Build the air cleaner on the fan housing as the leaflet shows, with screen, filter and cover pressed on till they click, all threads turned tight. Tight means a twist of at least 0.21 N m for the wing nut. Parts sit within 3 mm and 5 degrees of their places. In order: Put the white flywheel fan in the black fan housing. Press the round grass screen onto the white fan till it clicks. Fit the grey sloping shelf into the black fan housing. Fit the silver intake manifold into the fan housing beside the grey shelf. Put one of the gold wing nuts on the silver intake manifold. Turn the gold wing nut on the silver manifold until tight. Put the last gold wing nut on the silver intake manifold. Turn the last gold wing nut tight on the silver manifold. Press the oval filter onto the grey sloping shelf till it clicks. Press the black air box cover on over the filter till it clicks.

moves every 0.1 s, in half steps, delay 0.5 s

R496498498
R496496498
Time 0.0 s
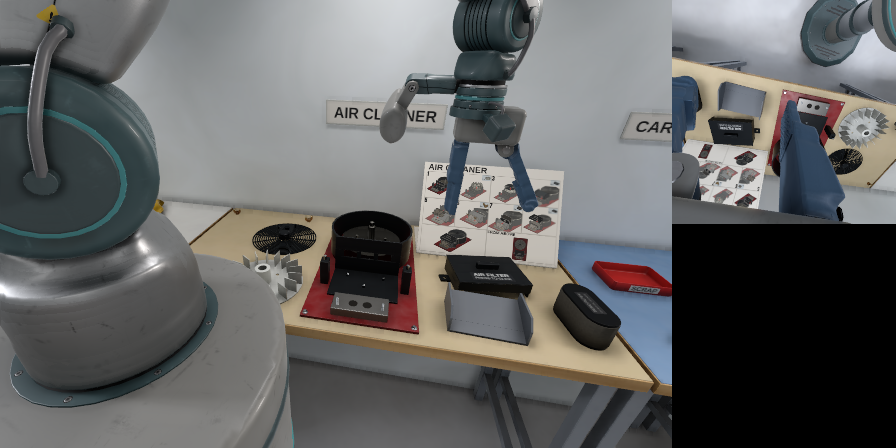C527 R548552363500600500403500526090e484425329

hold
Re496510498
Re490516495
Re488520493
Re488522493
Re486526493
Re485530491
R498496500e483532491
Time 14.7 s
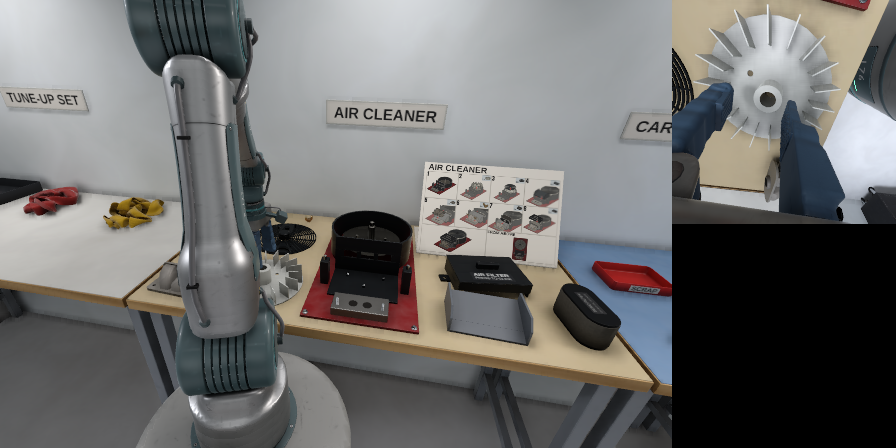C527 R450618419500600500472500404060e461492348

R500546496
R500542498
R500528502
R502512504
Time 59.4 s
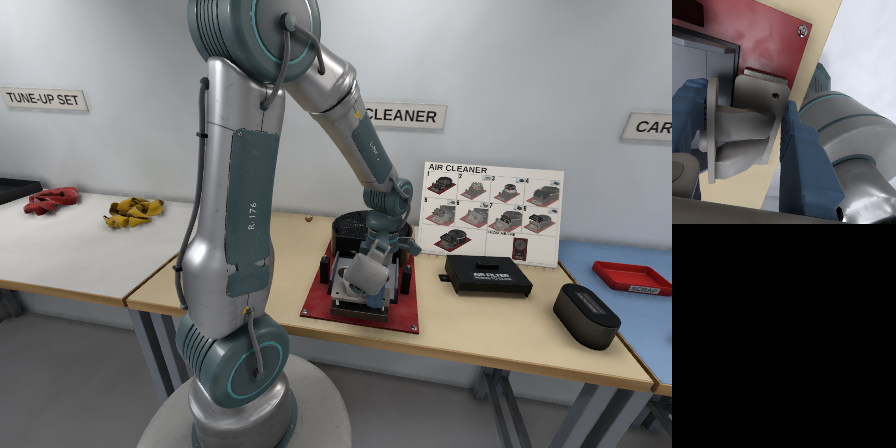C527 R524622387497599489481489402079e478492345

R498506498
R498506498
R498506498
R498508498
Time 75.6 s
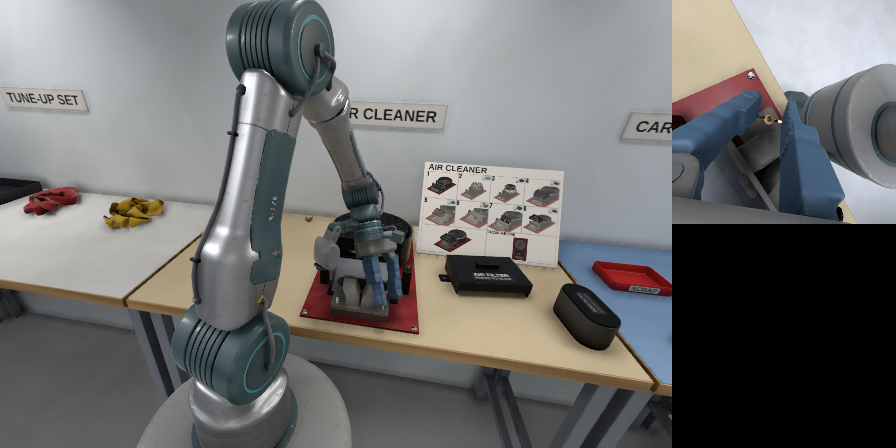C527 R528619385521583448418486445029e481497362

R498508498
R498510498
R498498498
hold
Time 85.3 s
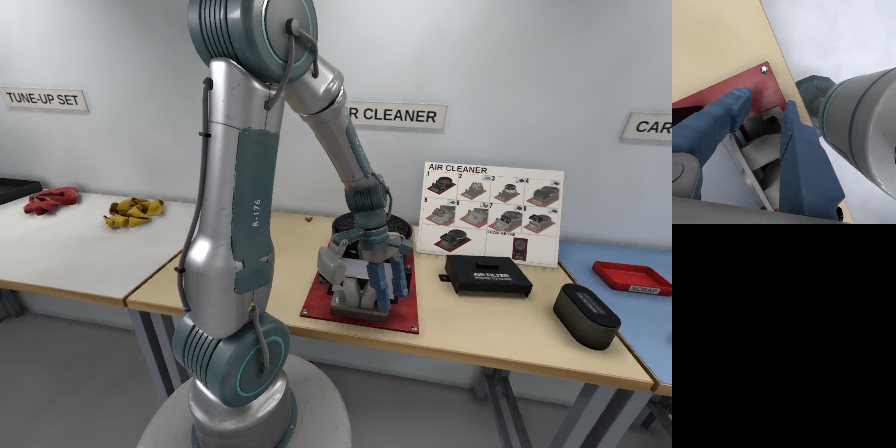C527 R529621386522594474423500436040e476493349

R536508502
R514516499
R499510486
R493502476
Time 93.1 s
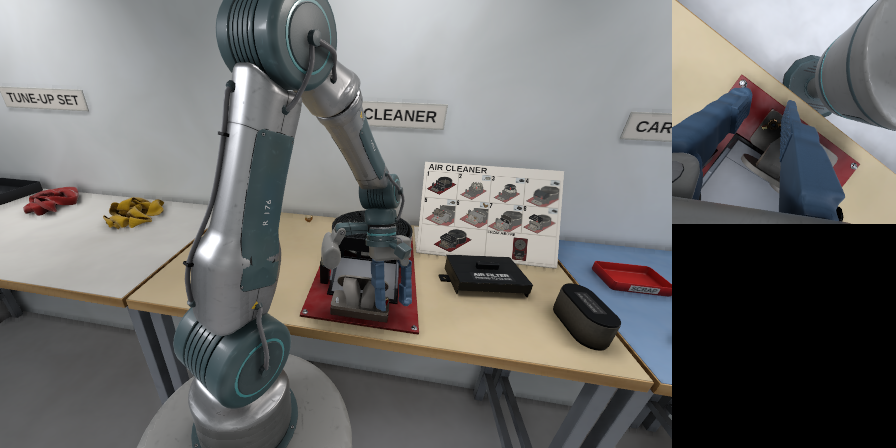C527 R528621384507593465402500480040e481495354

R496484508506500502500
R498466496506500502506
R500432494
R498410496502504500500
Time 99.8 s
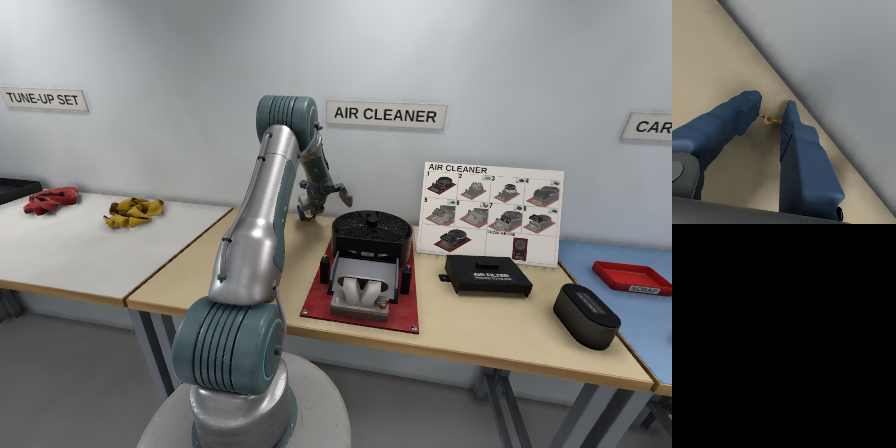C527 R477630526483575564590486540029e476527408

R498488498
R498496498
hold
hold
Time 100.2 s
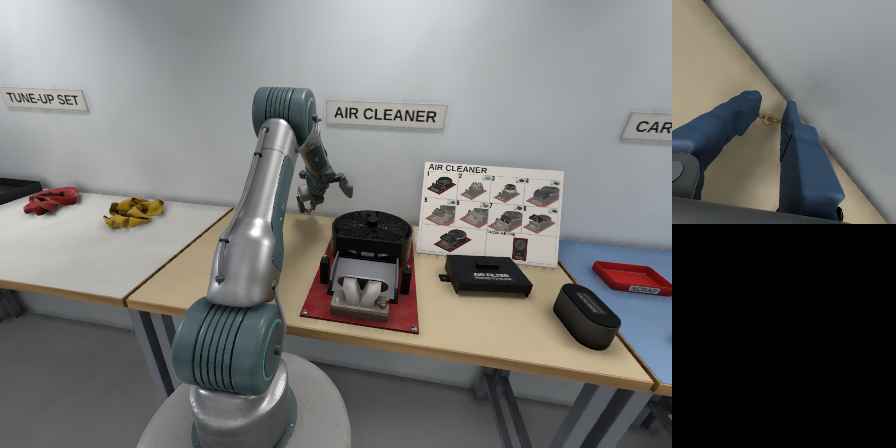C527 R477621526483575564590486540029e475523404

hold
R498480498
R498460496500498500500
R501430486500494500500
R504410472500488500500
R507416442500476500500
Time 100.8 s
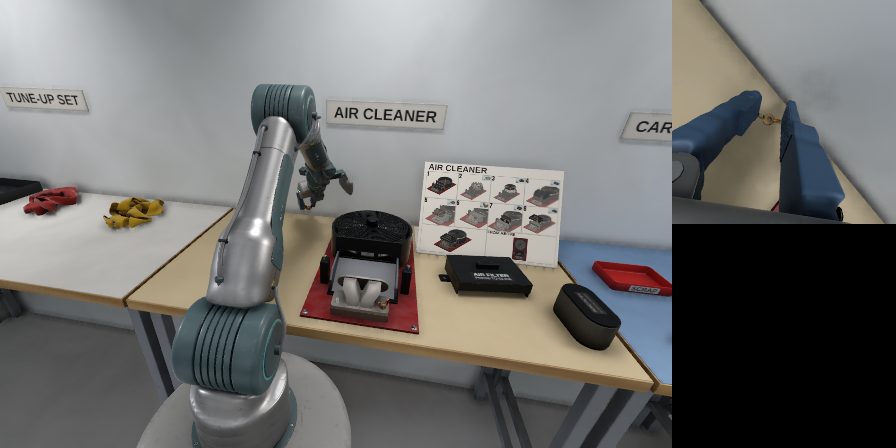C527 R477618526483575564590486540029e475521403

R509440416500466500500
R512468397500460502500
R513488389500456502500
R515498385500456502500
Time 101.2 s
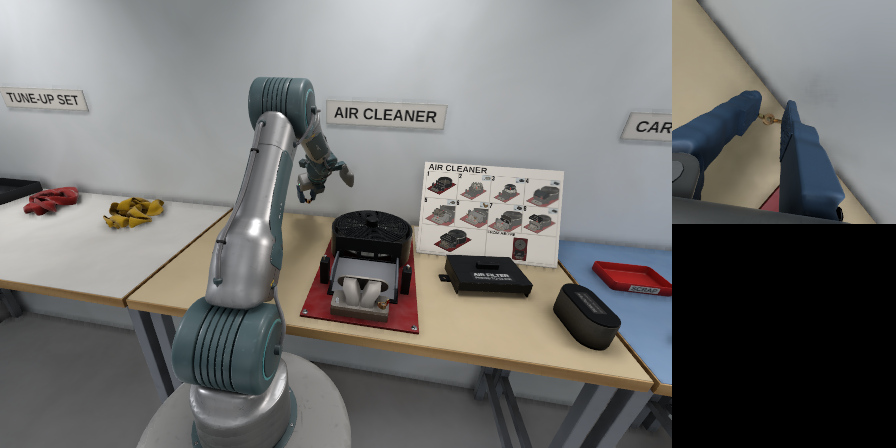C527 R477609525481575564589486543029e475518400

R515500385498456500500
R515500383498454500500
R515500383498454500500
R517498383498456500500
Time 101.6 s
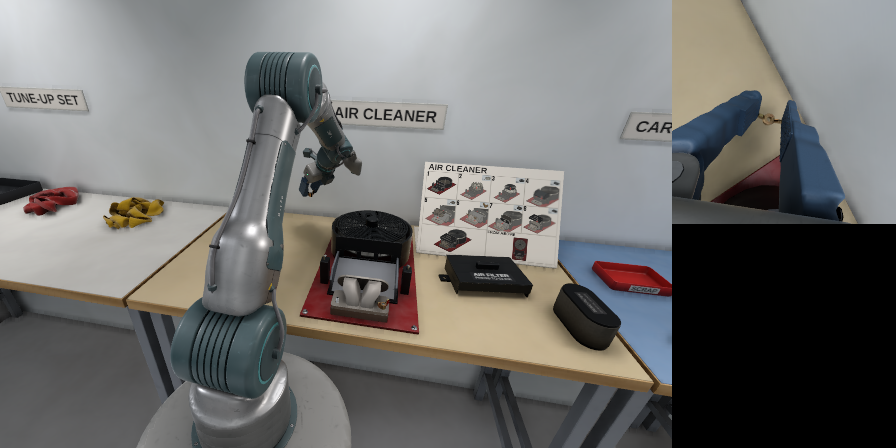C527 R480598507466574558576485563029e478509388

R515498383498456500500
R515498383498454502500
R517500381498454502500
R519500381498456500500
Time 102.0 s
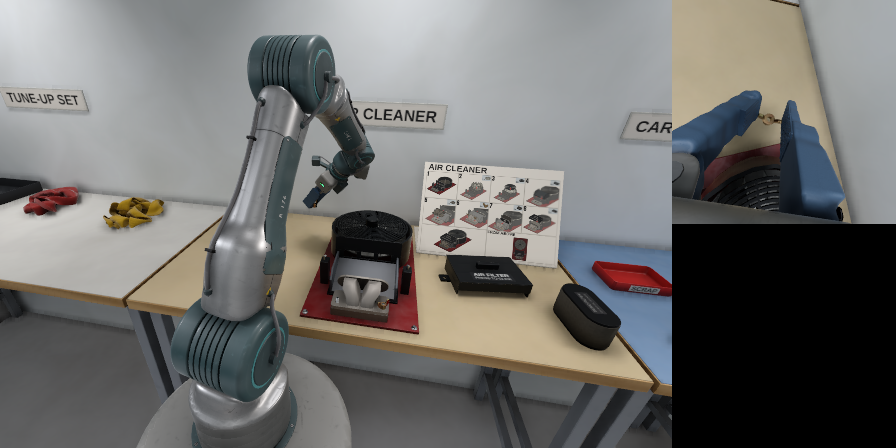C527 R484598480448574542549485586029e483503377

R519500381498456500500
R517500381498454500500
R519500383498454500500
R519498383498454500500
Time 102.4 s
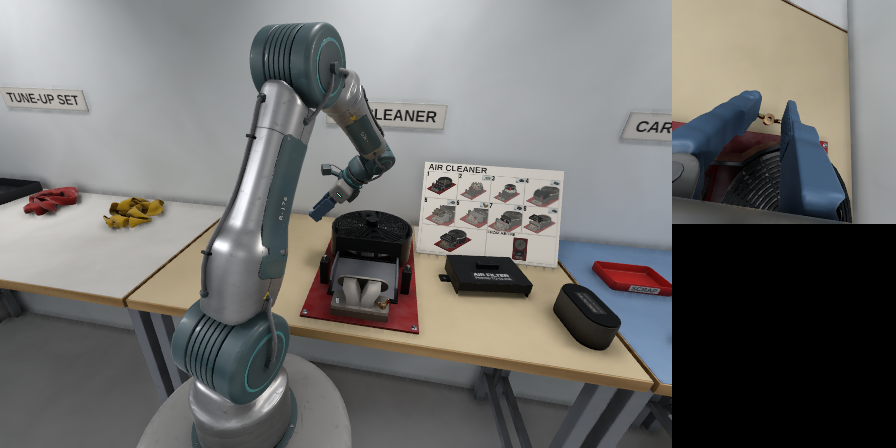C527 R487598456438574524520486597029e486501370

R519500381498454500500
R521502381500456500500
R521510385498456500500
R518526403498462500500
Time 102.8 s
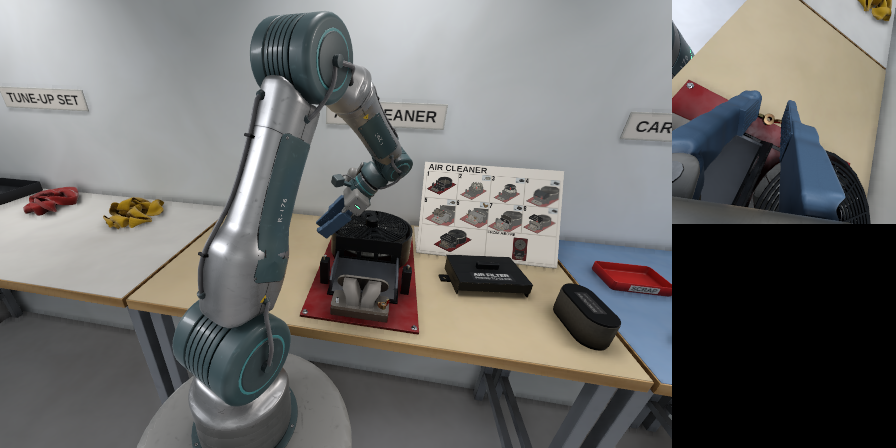C527 R491598432434575504489486598029e487499364

R512546427498470500500
R507562452498482500500
R504566472500490498500
R503558486
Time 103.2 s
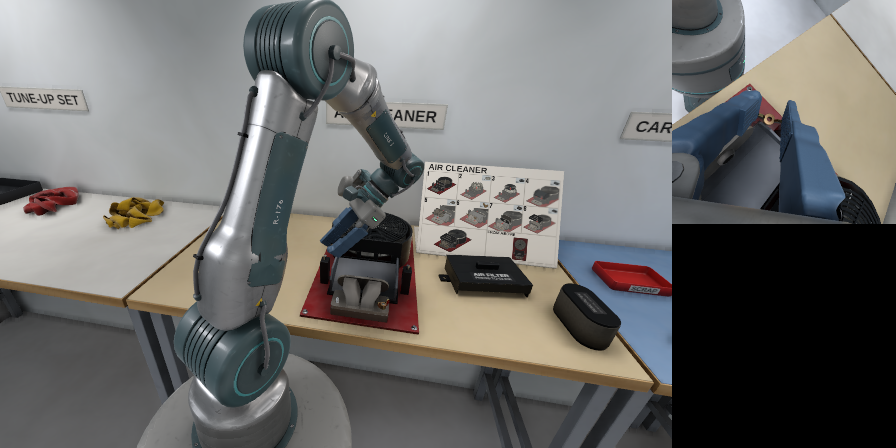C527 R495599410435575486463485592029e487497360

R500542494500498498500
R498522498
R498506498
hold
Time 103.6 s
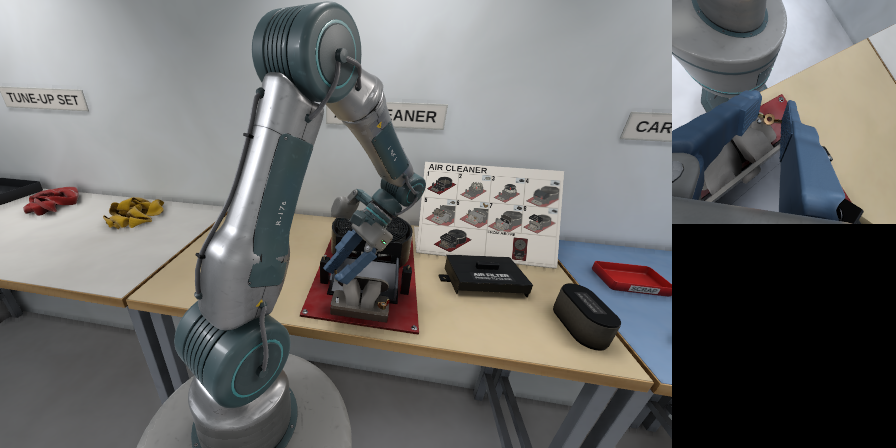C527 R497609397439574473447486584029e489498360

hold
R498498498
R496502498502500500500
R496506496
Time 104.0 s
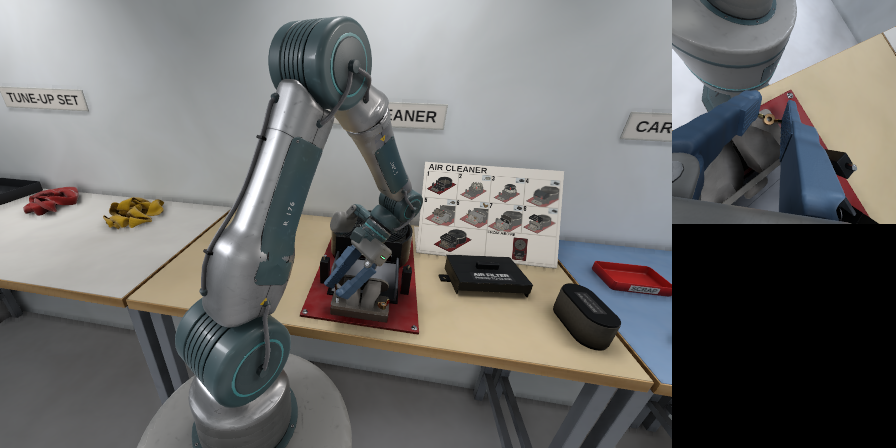C527 R498617396440575472445487583029e493501365

R496506496
R498506496
R498506498
R500508498
R500508498
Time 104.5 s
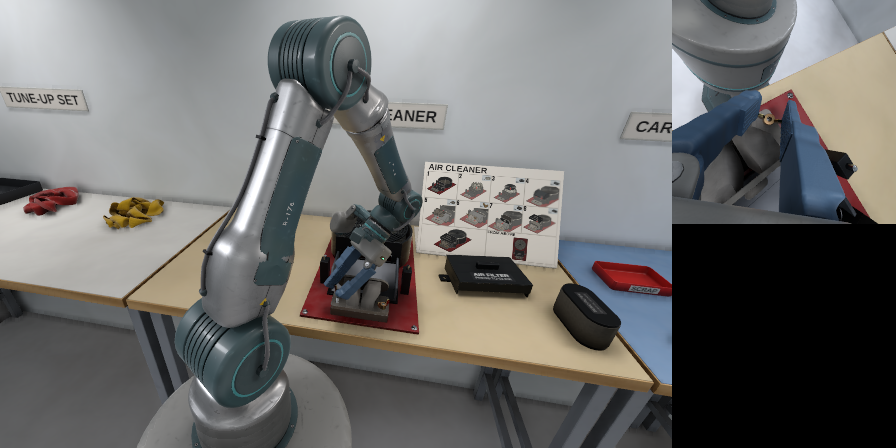C527 R497618396440575473445486583029e493501365

R498506496
R498506496
R498506498
R500506496
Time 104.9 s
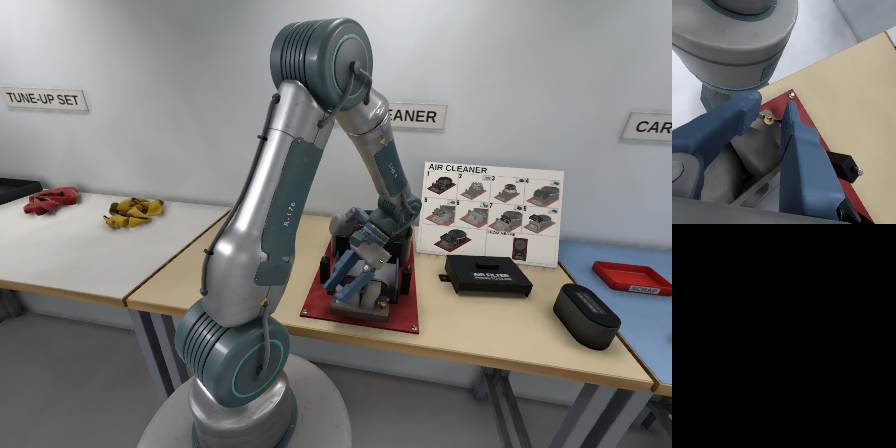C527 R497619396440575473446486583029e494501365

R500510496
R500498498
hold
hold
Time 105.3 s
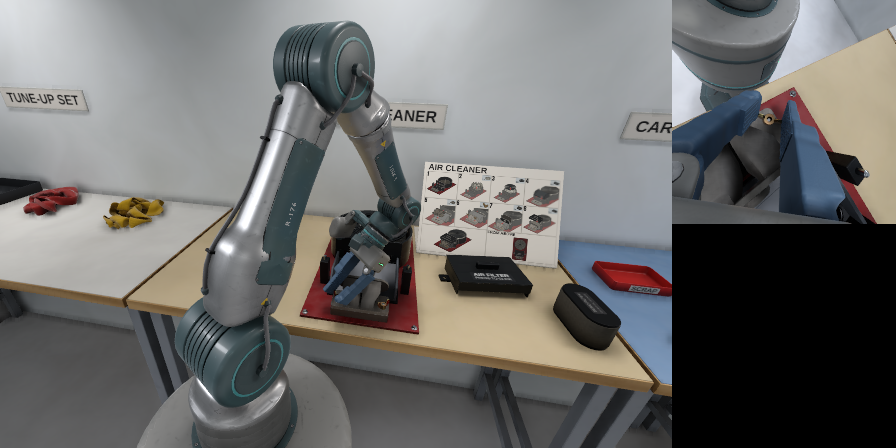C527 R497621396440575473445486583029e495502366

hold
hold
hold
R500498496500500498511
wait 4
R498492498
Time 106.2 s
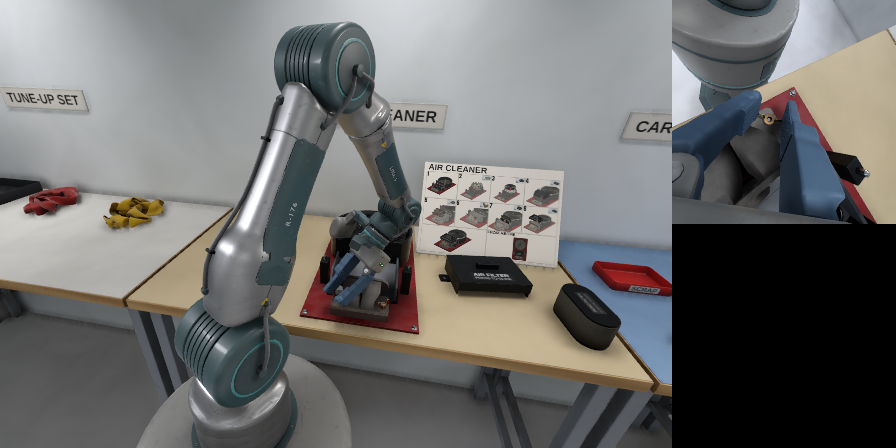C527 R497621396439575473446486583029e495502366

R498484498500500498500
R500478500503502488500
R500478498505502476500
R501486490506500474500
R505494482505500476500
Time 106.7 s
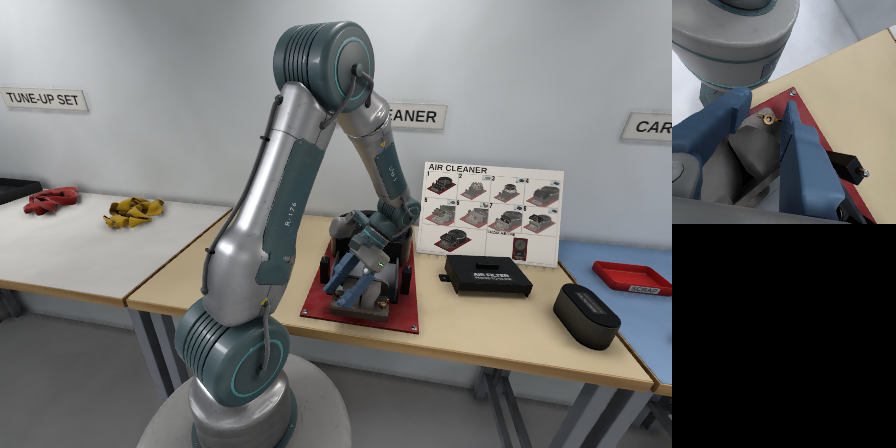C527 R497621396440575473446486583040e494502366

R510500473506500474500
R512502467508500470500
R508502466508500472500
R508502474505500478500
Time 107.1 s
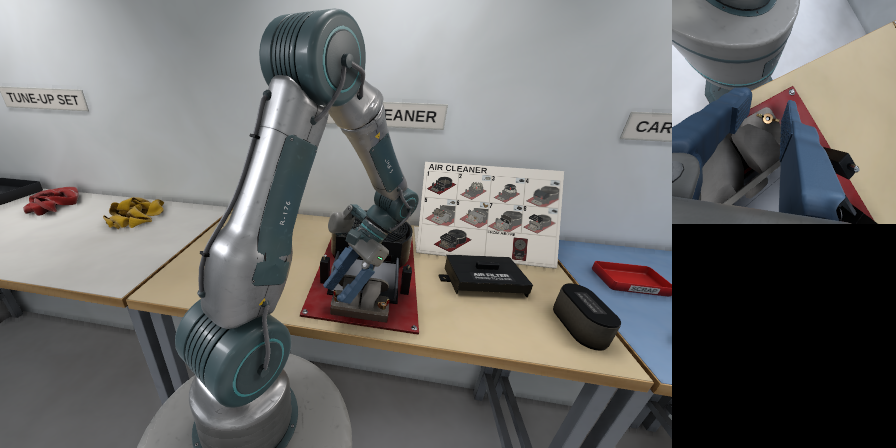C527 R497617396448582475445490583040e487497359

R505508484503500486500
R500514494
R488512499
R478504505
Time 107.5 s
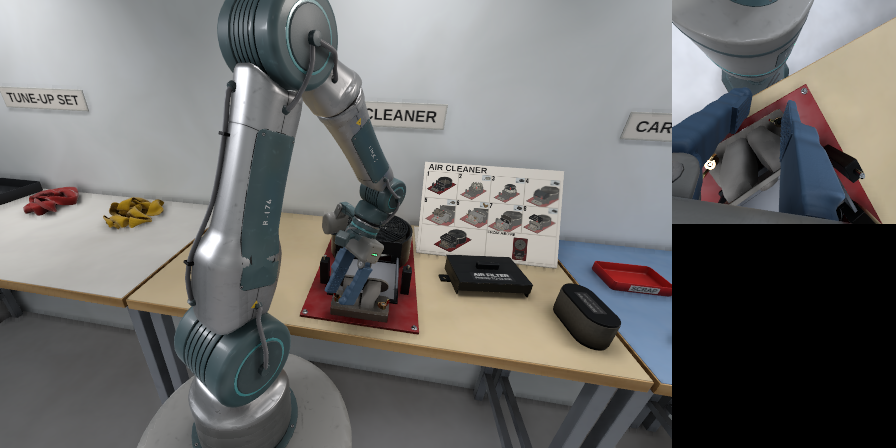C527 R499618391462590479444496583040e480494352

R477498513
R485498523
R500498528
R513498525
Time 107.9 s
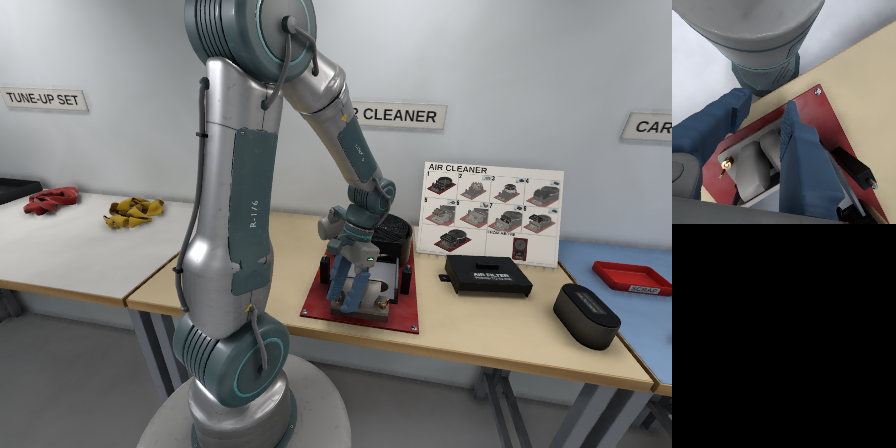C527 R500620388472594481444500583040e476492347

R521498511
R526496502
R516490499
R504482496
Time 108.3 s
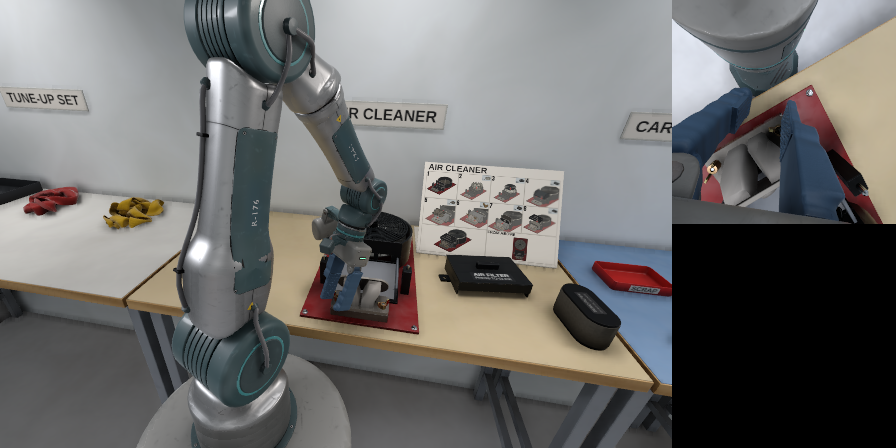C527 R496621391473594481444500583040e476493349

R499482478
R497490454
R497506458
R495516482
